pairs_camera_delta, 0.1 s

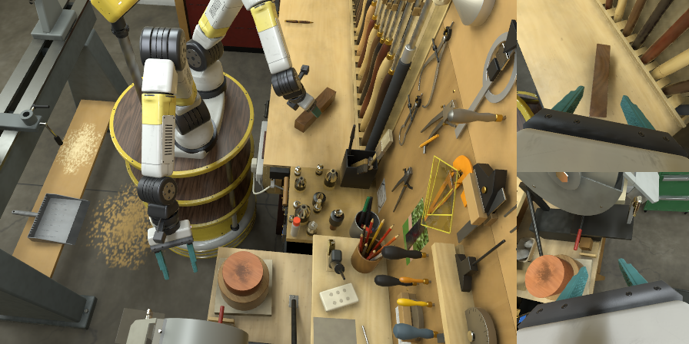R -217 274 1134, 13 88 45, -96 22 -14, 69. L 182 -239 1486, 38 14 92, 70 60 -38, 82. Camera 1335, 0 -54 -84

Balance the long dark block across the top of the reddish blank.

R: position x=+0 y=+0 z=+0 | L: position x=+8 y=-9 z=+11 rotation rx=+0.1 ry=-3.0 rz=-4.6
